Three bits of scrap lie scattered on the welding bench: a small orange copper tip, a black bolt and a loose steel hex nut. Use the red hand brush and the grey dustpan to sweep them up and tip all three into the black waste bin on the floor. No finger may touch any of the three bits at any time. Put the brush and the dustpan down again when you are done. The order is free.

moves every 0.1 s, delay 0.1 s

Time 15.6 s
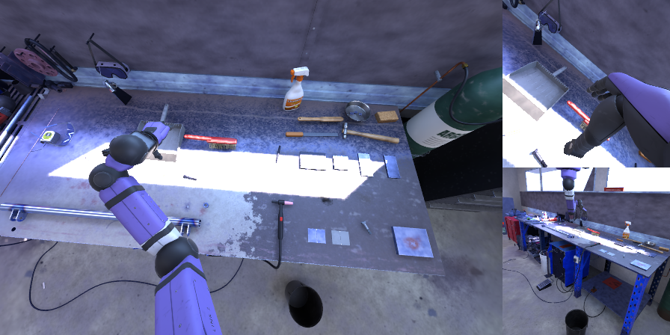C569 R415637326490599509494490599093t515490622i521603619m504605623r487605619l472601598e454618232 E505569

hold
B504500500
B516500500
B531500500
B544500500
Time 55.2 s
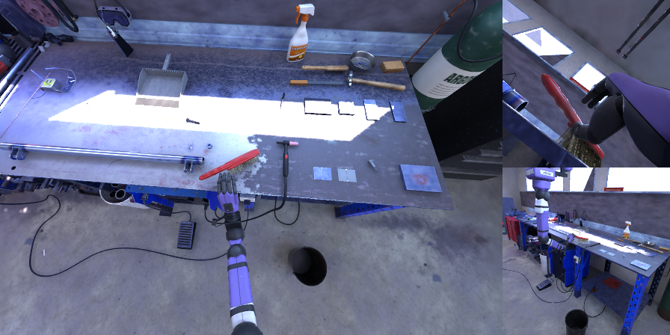C569 R471666298491516598487402515038t515521622i521574623m504574623r488574620l473576607e496644176 E505569

R501485492485500499500
R501484492485500499500
R501485492486500499500
R501486492487500498500
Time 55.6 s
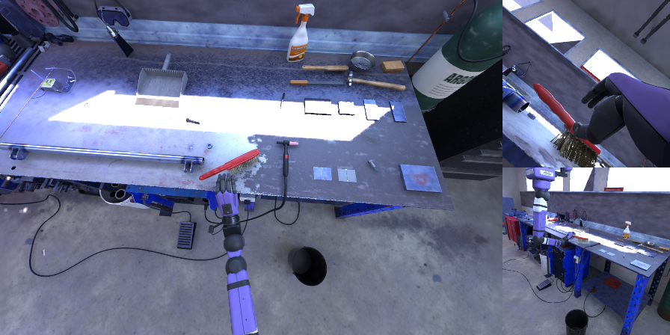C569 R471661295491537592486408536038t515521622i521574623m504574623r488574620l473576607e500642162 E505569

R501487493488500498500
R500490495491500499500
R500495497495500500500
R500498499498500500500
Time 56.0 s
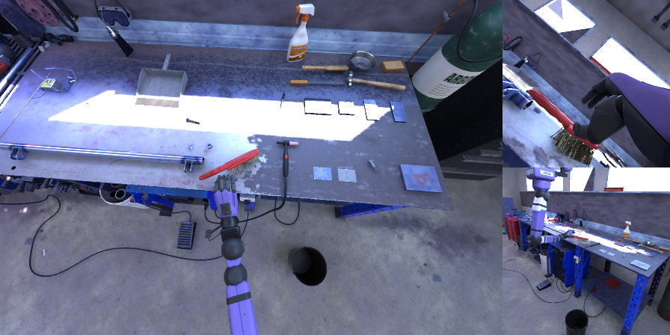C569 R471656292492552585484415550038t515521622i521574623m504574623r488574620l473576607e502640155 E505569

hold
hold
R500499500
R500494500e501495500
R500488500e501488500
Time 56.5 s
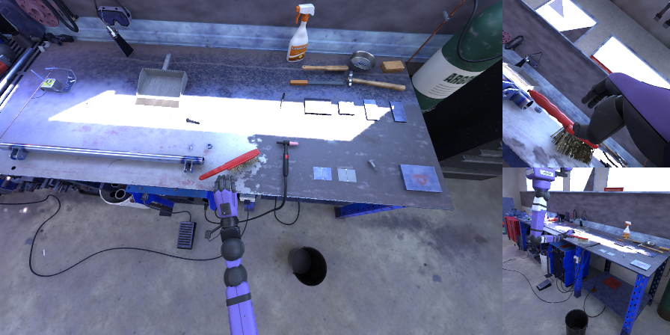C569 R471656291492552585484415551038t515521622i521574623m504574623r488574620l473576607e502640155 E505569

R500481500e500481500
R500476500e500478500
R500473500e501478499
R500476500e501479500
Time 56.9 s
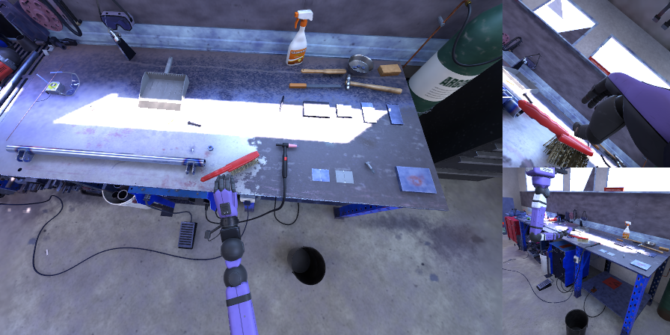C569 R471655291492552585484415551038t515521622i521574623m504574623r488574620l473576607e502640154 E505569

R500479500e500479500
R500480500e500479500
R500480500e500479500
R500479500e500479500
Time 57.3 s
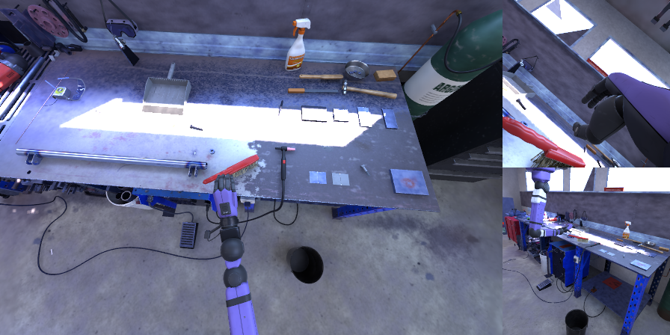C569 R471654291492552585484415551038t515521622i521574623m504574623r488574620l473576607e502640154 E505569

R500479500e500479500
R500479500e500479500
R500480500e500479500
R500482500e500479500
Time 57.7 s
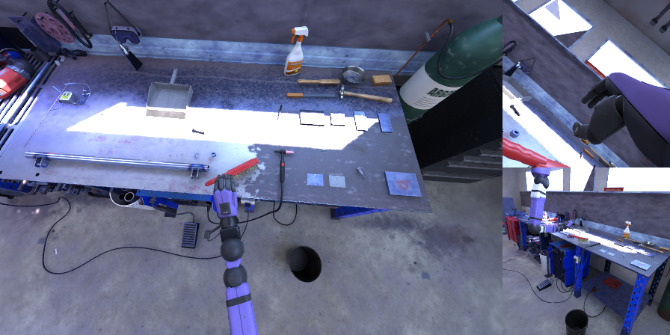C569 R471654291492552585484415551038t515521622i521574623m504574623r488574620l473576607e502640154 E505569

R500487500e500480501
R500493500
hold
hold
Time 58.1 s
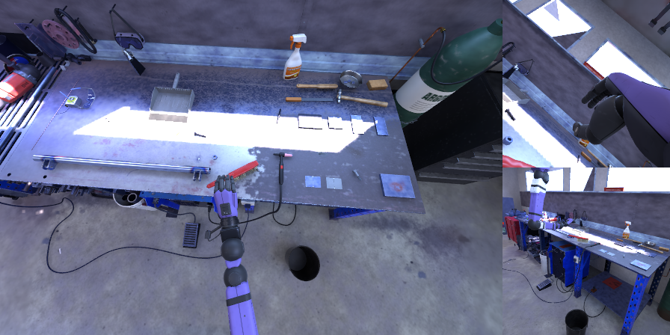C569 R471656291492552585484415551038t515521622i521574623m504574623r488574620l473576607e502640155 E505569

hold
hold
R501502502498499501500t500498500i500502500m500502500r500503500l500502500
R502504505495498501500t500490500i500510500m500511500r500511500l500509498
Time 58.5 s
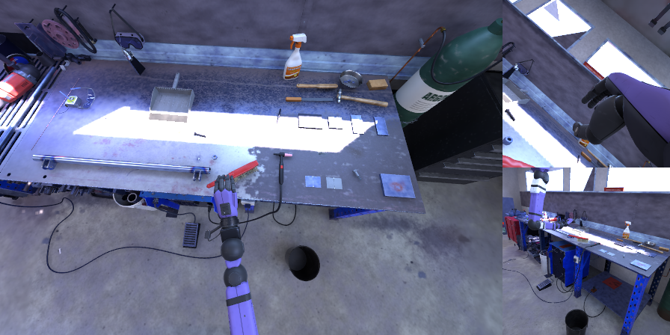C569 R471656291492553585484416551038t515521622i521574623m504574623r488574620l473576607e502640155 E505569

R504507509492497501500t500487500i500513500m500513500r500513500
R505509512490495502500l500508498
R505511515487494503500l499506498
R506513516486493502500l499504499
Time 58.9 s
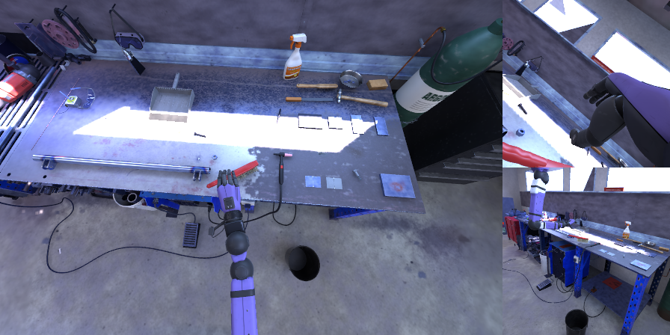C569 R473660295486563577482422560063t515509622i521587623m504587623r488587620l473586605e497641157 E505569

R506513517486493502500
R507514516485493503500
R507514516485493503500
R507513517486493502500
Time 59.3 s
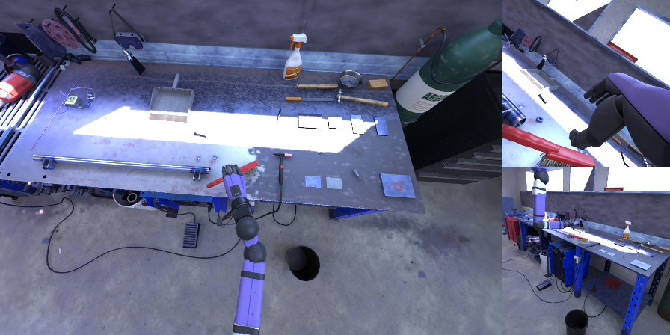C569 R475667302476577560478436574065t515508622i521588623m504587623r488587620l472589604e493643169 E505569

R506513517486493502500
R506514517485493503500
R507514517485493503500
R507514518485493502500
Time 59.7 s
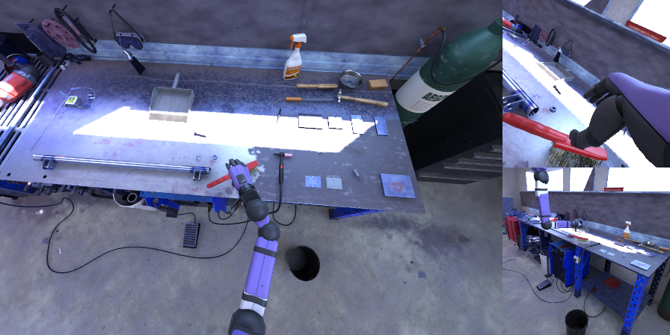C569 R478673308468586539472452583065t515508622i521588623m504587623r488587620l472589604e497644186 E505569

R506514517485493502500
R506514517486493502500
R507515517486494502500
R506514517486494503500
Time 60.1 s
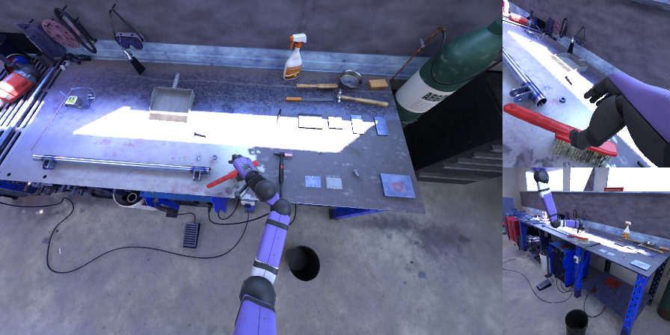C569 R480680315462591517464469588065t515508622i521588623m504587623r488587620l472589604e504640206 E505569

R505513516486493502500
R505511514488494502500
R504509510491496501500
R502506506494497501500
